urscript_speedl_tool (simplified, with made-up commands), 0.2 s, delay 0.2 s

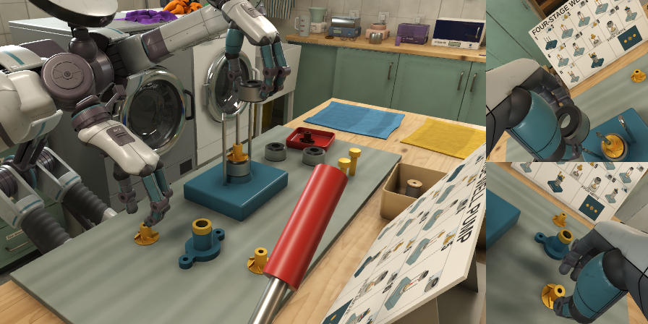R -179 395 615, 3 100 -2, 82 -4 -57, 38, tips 21 29 153, 34 87 155, 9 87 155. L 22 214 801, 0 100 0, -81 0 58, 50, tips 21 -23 153, 34 -93 154, 9 -93 154. Camera 1374, 1 44 90, 100 -1 0

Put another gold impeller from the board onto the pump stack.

right: speedl(in_tool([0.000, 0.000, 0.000, 0.00, 0.00, 0.00]), a=5)
right: rq_move(174)
right: set_thumb([0.000, 0.000, 0.000])
right: set_index([0.000, 0.000, 0.000])
right: set_middle([0.000, 0.000, 0.000])
left: speedl(in_tool([0.035, 0.018, 0.030, 0.00, 0.00, 0.00]), a=5)
left: rq_move(180)
left: set_thumb([0.000, 0.000, 0.000])
left: set_index([0.000, 0.000, 0.000])
left: set_middle([0.000, 0.000, 0.000])
